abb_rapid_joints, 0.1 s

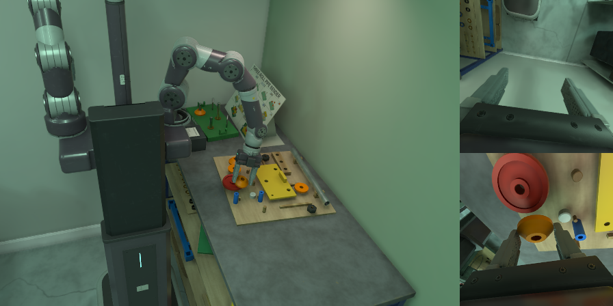R joints 110 15 75 71 -31 32 110, -95 -436 89, -20 25 -95, -22 -95 -20, 59. L joints 3 2 16 109 0 53 -3, 386 208 367, 0 0 -100, 0 100 0, 94. Torso joints 904. Base. Camera -1200 84 1082, 75 -31 -58, -33 -94 8
T_ROB_R: MoveAbsJ [110.0,15.3,74.6,71.2,-30.7,32.5,109.8], vmax, fine, tool0;
T_ROB_R: g_MoveTo 59.0;
T_ROB_L: MoveAbsJ [3.5,2.4,16.2,108.5,0.0,52.9,-3.5], vmax, fine, tool0;
T_ROB_L: g_MoveTo 94.0;
Set_torso [904.4];
Set_base [0.0,0.0,0.0];

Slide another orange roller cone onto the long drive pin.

T_ROB_R: MoveAbsJ [105.9,13.1,73.9,76.6,-25.9,29.0,100.3], vmax, fine, tool0;
T_ROB_R: g_MoveTo 48.9;
T_ROB_L: MoveAbsJ [3.5,2.4,16.2,108.5,0.0,53.0,-3.5], vmax, fine, tool0;
Set_base [0.1,0.0,0.0];
